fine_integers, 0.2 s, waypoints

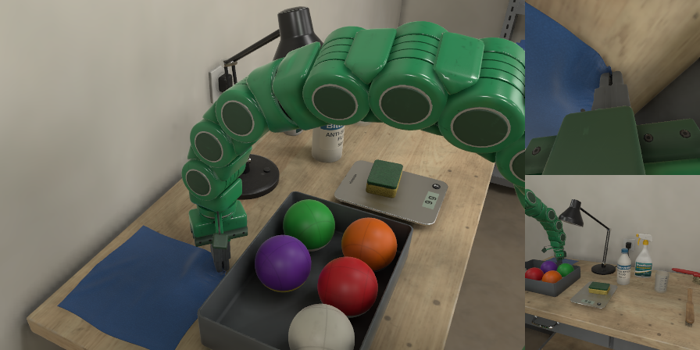R 698 43 13, 0 0 -100, -70 -72 0, 2. Camera 302 620 703, 38 -72 -58, -89 -46 -1
69796,4297,1348,29078,-11826,36,208

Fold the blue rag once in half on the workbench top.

69408,3976,2118,29086,-11861,39,341
